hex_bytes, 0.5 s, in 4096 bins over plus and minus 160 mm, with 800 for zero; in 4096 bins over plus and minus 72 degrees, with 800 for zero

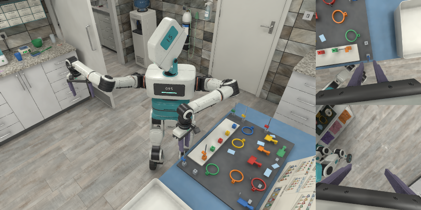R -563 845 1156, 0 100 0, -99 0 15, 128. L 102 903 714, 2 100 -2, -71 0 -71, 36. Base. Camera 1079, -3 64 77, 100 5 0

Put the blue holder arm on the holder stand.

8008008008008008000007F77FF952800800800B84800800800
